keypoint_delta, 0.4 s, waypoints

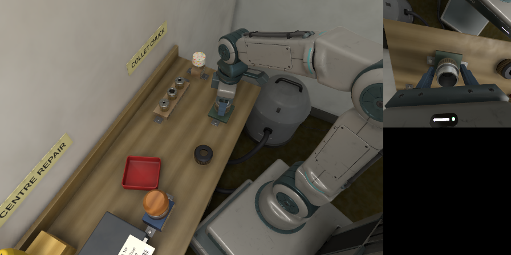R 118 648 496, -1 100 1, -21 0 -98, 62. Camera 695, 3 85 53, 100 -3 0

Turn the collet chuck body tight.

R499500501431501480573500517
